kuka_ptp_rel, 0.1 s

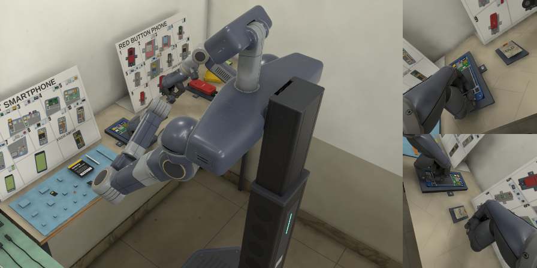R joints 57 49 -57 105 61 -88 -14, 484 -214 75, 0 0 -100, 77 63 0, 0, tips 21 44 80, 17 47 124, 6 44 74, -10 40 66, -22 39 60. L joints 14 51 -76 103 18 -95 73, 460 -19 15, -2 -9 -100, -100 -4 2, 0, tips 17 -35 106, 19 -56 108, 7 -44 65, -10 -41 58, -21 -41 53. Torso joints 537. Base. Camera -434 849 1078, 45 -62 -64, -79 -61 4

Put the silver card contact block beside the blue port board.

L: PTP_REL {A1 -0.01, A2 -0.11, A3 -0.09, A4 -0.21, A5 -0.13, A6 0.24, A7 -0.01}
